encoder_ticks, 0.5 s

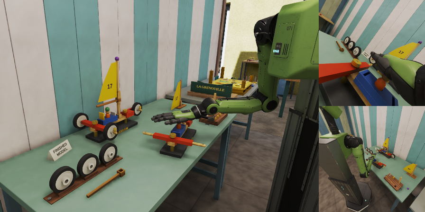R joints -20 12 112 -28 12, 450 -211 75, 46 -1 -89, 89 -1 46, 30, tips 56 104 75, 27 143 97, 4 153 102, -17 145 97. Torso joints 741. Base. Camera 617 676 493, -11 -95 -31, -99 11 3
1822,2179,3321,1732,2180,30,56,104,75,27,143,97,4,153,102,-17,145,97,741,0,0,2048

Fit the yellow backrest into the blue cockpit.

1819,2194,3367,1696,2198,30,56,104,75,27,144,97,4,153,103,-17,145,97,741,0,0,2048
